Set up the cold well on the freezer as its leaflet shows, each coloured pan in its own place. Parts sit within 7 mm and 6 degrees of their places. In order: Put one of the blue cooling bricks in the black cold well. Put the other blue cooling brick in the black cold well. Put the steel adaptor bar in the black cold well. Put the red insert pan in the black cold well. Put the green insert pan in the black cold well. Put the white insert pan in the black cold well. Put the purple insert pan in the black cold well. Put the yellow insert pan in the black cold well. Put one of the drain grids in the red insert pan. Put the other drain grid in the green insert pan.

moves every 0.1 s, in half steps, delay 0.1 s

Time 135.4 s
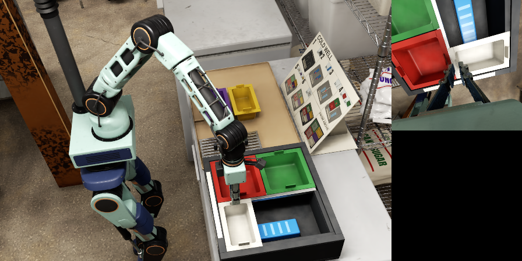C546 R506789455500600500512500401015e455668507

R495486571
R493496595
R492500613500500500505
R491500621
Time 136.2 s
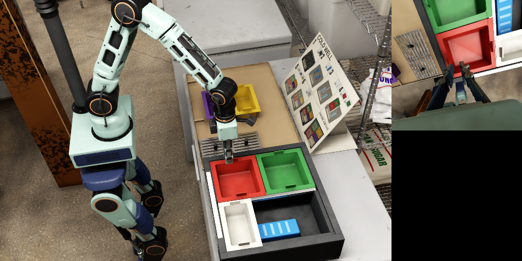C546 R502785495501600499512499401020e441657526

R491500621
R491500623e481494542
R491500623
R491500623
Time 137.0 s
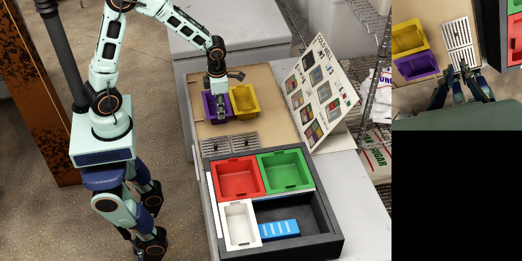C546 R498785549500600498512498401020e433655542

R491500625
R491500625
R491502623
R491502623
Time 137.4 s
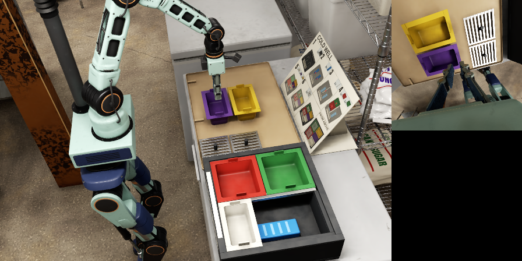C546 R496785576500600498511498401020e433658552

R491512619
R492526611e509532562
R495538589
R496546554
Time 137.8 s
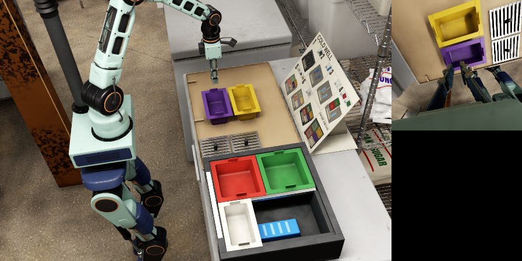C546 R494786599499600498511498401020e435664565

R500542522504500498500
R500528506
R500512500502500500500
R500504500
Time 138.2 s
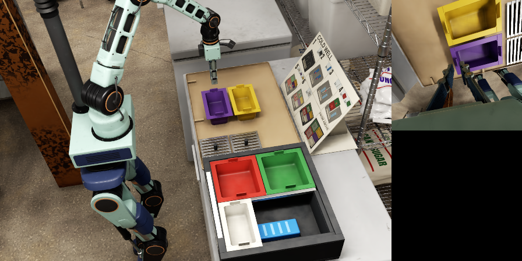C546 R493796609500600499511499401020e438669571

hold
R500502498
hold
hold
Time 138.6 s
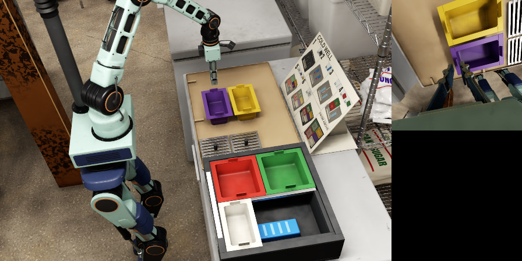C546 R493797609500600499511500401020e438669571

hold
R500508500
R498520498
R496536496
R494546496
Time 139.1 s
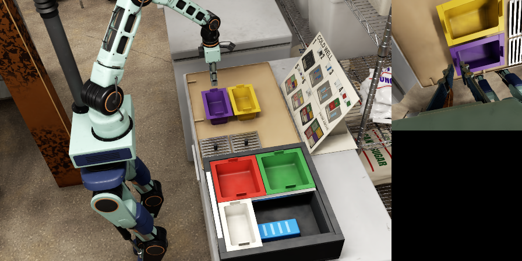C546 R493799609500600500511500401020e439670572

R496544498
R498532498
R500520500
R500512500
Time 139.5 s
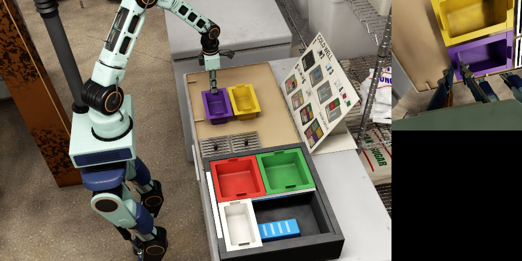C546 R492807608500600499511499401020e442673574

hold
R500502500500498500480
hold
hold
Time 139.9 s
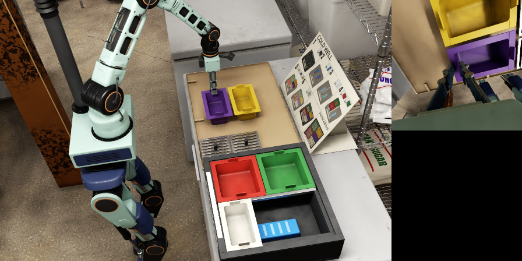C546 R492809608500600500512500401019e443674575

hold
hold
hold
R500498500
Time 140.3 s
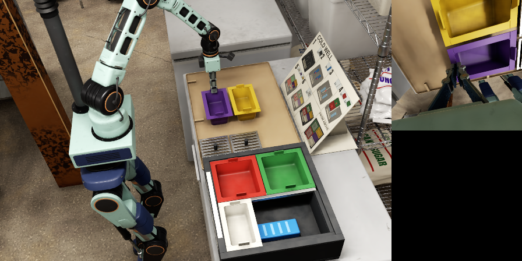C546 R492809608500600499512500401003e443674575

R500488500
R500472500
R500448500
R500426500
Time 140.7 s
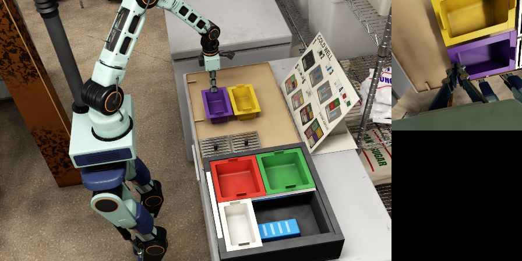C546 R492807608500600500512500401003e442673574

R500402498
R501390492
R508394469
R514408447
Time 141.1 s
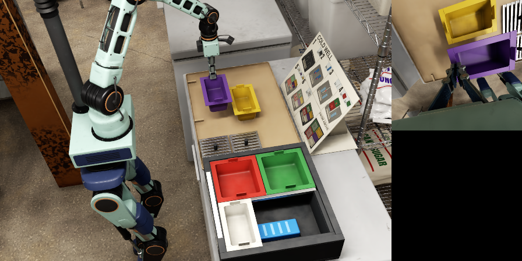C546 R492787608500600500512500401003e434664566

R520436418
R525460398
R528484386
R529496384
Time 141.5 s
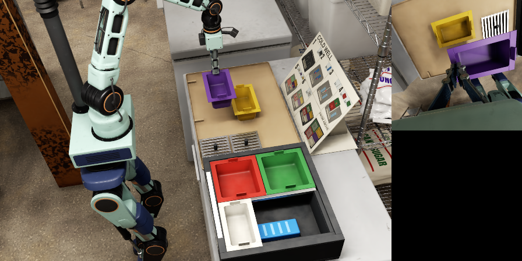C546 R497772591500600500512500401003e430657554

R531500381
R529500380498502500500
R529500382
R529498384e510500479
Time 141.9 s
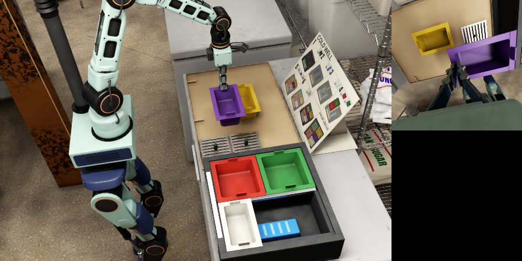C546 R503771565499600501512501401003e431655545

R529498384
R529500380
R529500382
R529500384
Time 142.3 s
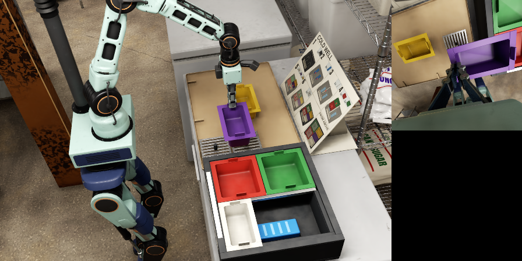C546 R510771540499600501512501401003e435655539

R529498384
R529498380
R529500382
R529500382
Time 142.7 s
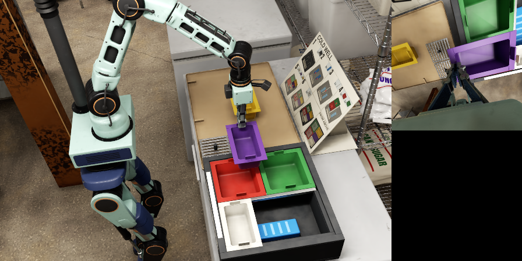C546 R517771514499600501512501401003e442658533

R529500382
R529498382
R529498384
R529500384
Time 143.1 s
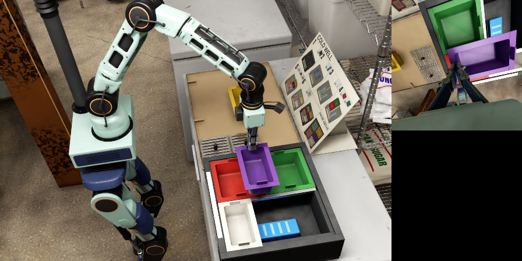C546 R522771491499600501512501401003e452664524

R528506384
R526514396e543546453
R520524424
R512530449
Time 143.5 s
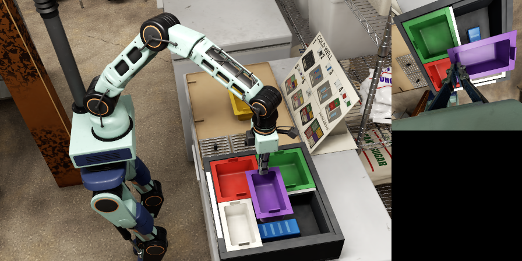C546 R530773464499600502512502401003e462673512

R506526475
R501516492
R500506500
R500502502
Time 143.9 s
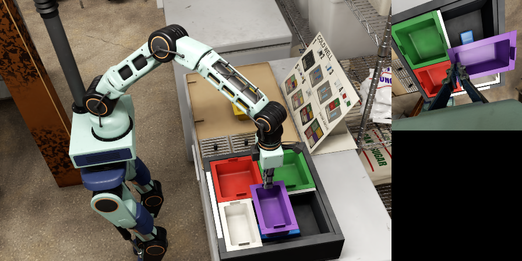C546 R531778456500600501512501401003e466678508

R500500502498500500500
R500500500
hold
hold
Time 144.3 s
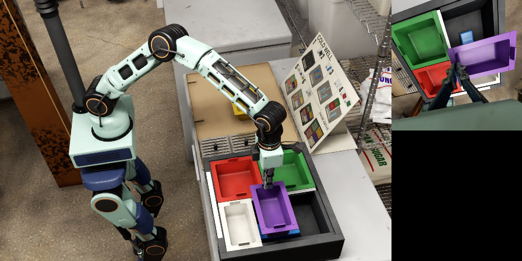C546 R531779457500600500512500401003e466678508

R502508500
R504518502
R506536504
R506550506498498500500
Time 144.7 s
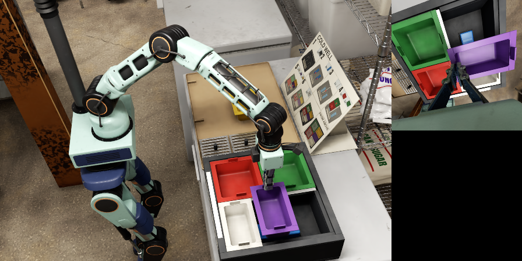C546 R532780457500600500512500401003e467679508

R504552504
R502544502
R500536500
R500528500
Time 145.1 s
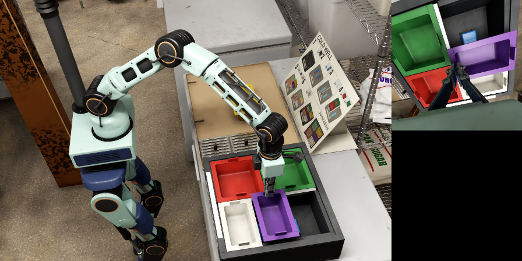C546 R533791457499600500513500401003e470683507

R500520500
R500512500
hold
hold
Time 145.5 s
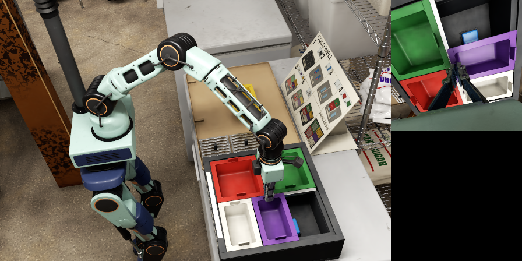C546 R533796457500600500512500401003e472685506

R500500500
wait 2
R500500500500500500510
R500500500500500500509
hold
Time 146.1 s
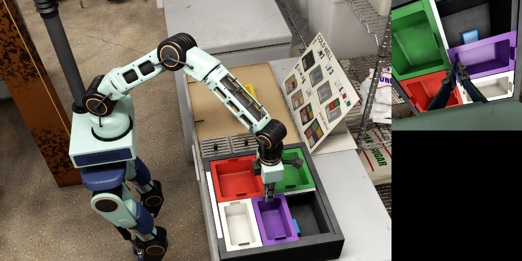C546 R533796457500600500512500401009e471685506

hold
R500496500
R500484500
R500466502
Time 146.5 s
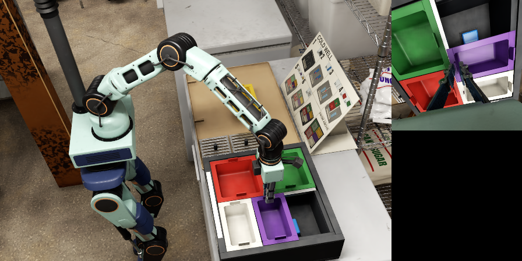C546 R533796457500600500513500401015e471685506

R498448504
R497450518
R497466540
R495486571
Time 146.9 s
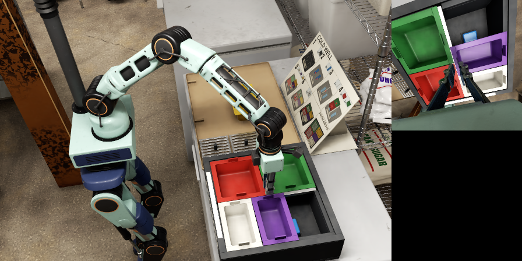C546 R532786460500600500512500401015e468680508

R495496597
R494498613500500500505e481470564
R493500619e479472566
R493500625e476476562
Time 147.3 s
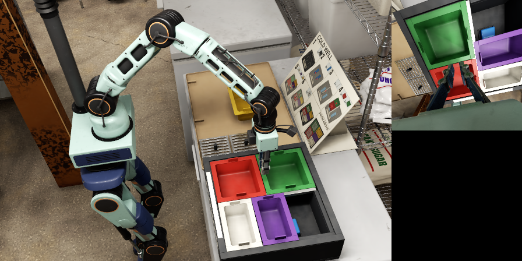C546 R531785482500600499512499401020e464674519

R493500621e476480556
R493500623e478482554
R491500625e478484552
R493500623502500500500e480490550
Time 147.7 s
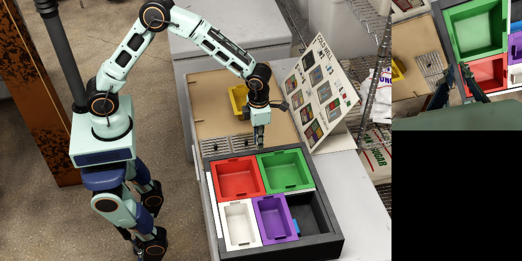C546 R529785509500600499512499401020e458669532

R493500621
R491500625
R493500623
R493500625
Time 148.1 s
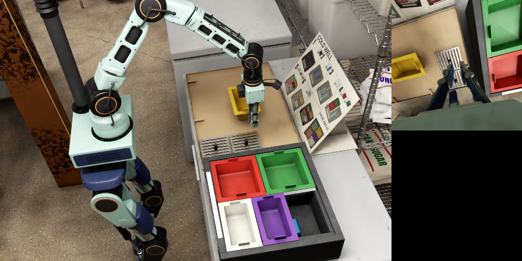C546 R527785535501600499512499401020e454667543

R493500623
R493500625
R491500623
R491502621502502500500
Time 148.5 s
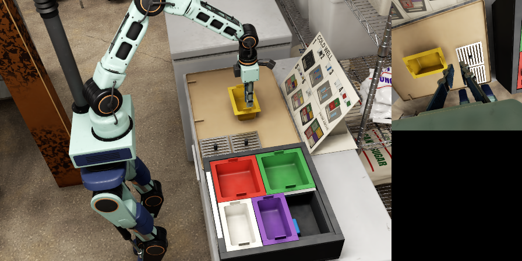C546 R526785559500600499512499401020e451668553

R493500625e494520553
R493500625e496526556
R493502621e498528552
R493512617e502534550
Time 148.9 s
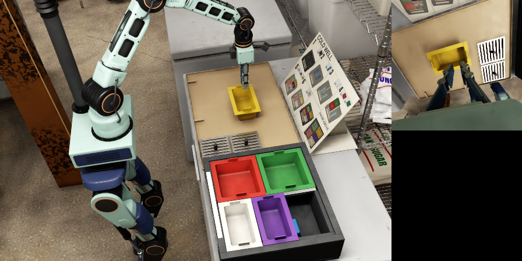C546 R523785589500600499511499401020e449672565

R492526613e506542552
R494538587
R496546554
R500542524
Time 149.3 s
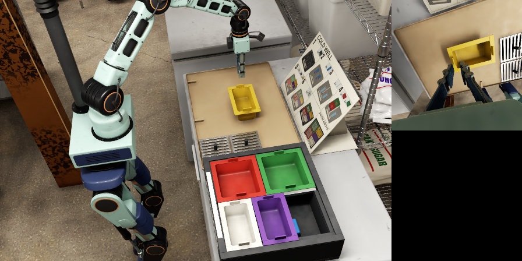C546 R522791610500600499511499401020e450681576

R501528508
R500514500
R500506498
hold
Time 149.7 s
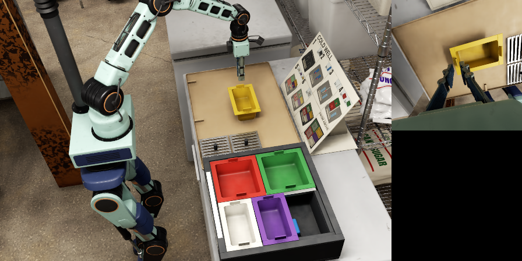C546 R522797612500600499511499401020e452684578

hold
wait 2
R500508500
R498520498
R496536498
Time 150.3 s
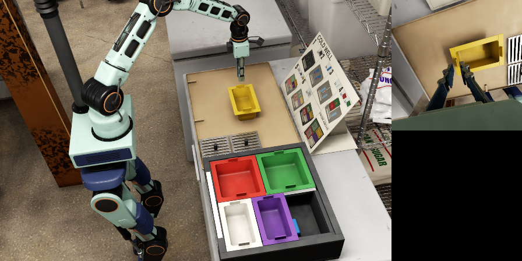C546 R522798612500600500511500401020e452685578

R496546498502498502500
R496546500
R498534500500500500500
R500522500
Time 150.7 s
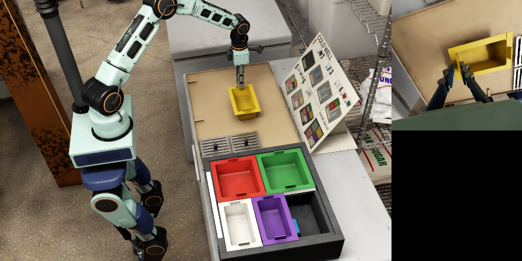C546 R521807612499600501512501401020e454688579

R500512498
hold
R500502500500500500480
hold
